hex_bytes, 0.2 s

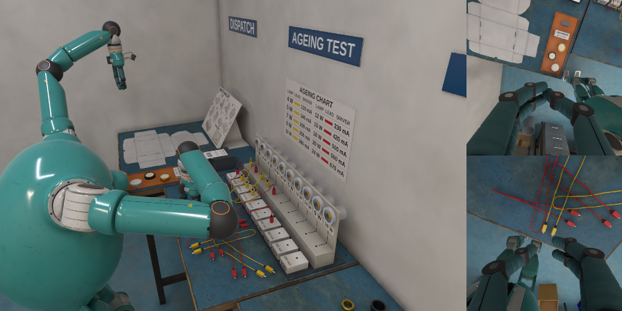R -163 675 902, -3 100 -1, 70 1 -71, 23, tips 0 -21 146, 12 20 147, -12 20 147. L -511 357 1435, 0 100 0, 51 0 -86, 0, tips 0 6 145, 12 -3 146, -12 -3 146. Base. Camera 824, -2 45 89, 100 3 0

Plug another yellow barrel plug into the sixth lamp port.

801800819800800800CFE800800800800800800800800800800800800800800800FEF800800800800800800800800800800800800
